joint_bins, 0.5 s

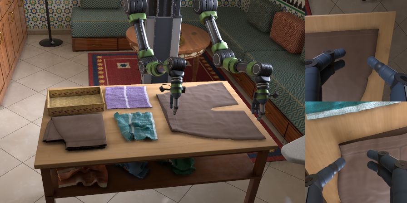R joints -16 30 92 -15 -84 -160, 663 -87 117, 0 0 -100, -99 14 0, 39, tips 0 -29 146, 12 28 147, -12 28 147. L joints 11 44 66 13 -72 161, 764 333 117, 0 0 -100, 99 -14 0, 40, tips 0 29 145, 12 -27 146, -12 -27 146. Torso joints 536. Base. Camera 2058 -516 1036, -83 19 -52, 19 98 5

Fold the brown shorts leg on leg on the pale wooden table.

128 128 129 128 127 128 81 128 128 128 128 128 128 128 128 128 128 128 129 128 127 128 81 128 128 128 128 128 128 128 128 128 100 128 128 128
